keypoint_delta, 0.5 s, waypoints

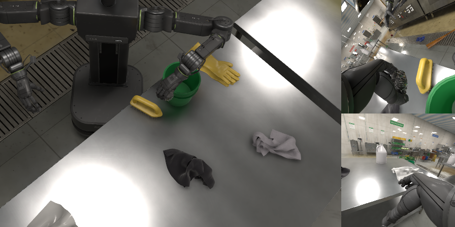R -322 1586 828, 57 81 -11, 1 -14 -99, 81, tips 13 -10 103, 18 89 104, 3 90 105, -11 90 102, -24 88 86. L 200 1611 917, 3 99 -13, 89 3 46, 52, tips 10 -8 104, 18 -72 105, 4 -74 105, -10 -70 102, -23 -70 92. Camera 1811, 12 89 45, 99 -13 0

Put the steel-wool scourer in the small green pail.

R500500500501500500500500500t500500500i500500500m500500500r500500500l500500500 L571502586481500516507504538t499490499i500506500m500505500r500502500l500502500
